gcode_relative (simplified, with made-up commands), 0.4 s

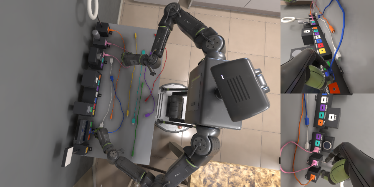R 476 -220 147, 47 -66 -59, 82 58 0, 12, tips 15 28 124, 15 66 125, 7 44 74, -10 40 66, -21 39 59. L 602 283 51, 80 2 -60, -4 100 -2, 7, tips 16 -31 124, 16 -61 126, 7 -45 64, -10 -42 56, -21 -42 51. Base. Camera 340 145 1131, 2 -14 -99, -99 -15 1

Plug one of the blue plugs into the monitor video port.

T1 G91 G1 X24.3 Y37.7 Z-11.1 A0.0 B0.1 C-3.4 S19.6
T1 M100 (thumb) 0.0 -1.0 0.0
T1 M100 (index) 0.0 1.0 0.0
T2 G91 G1 X4.6 Y-2.8 Z-1.7 A-0.9 B0.4 C-2.1 S0.0
T2 M100 (index) -0.3 1.4 -0.6
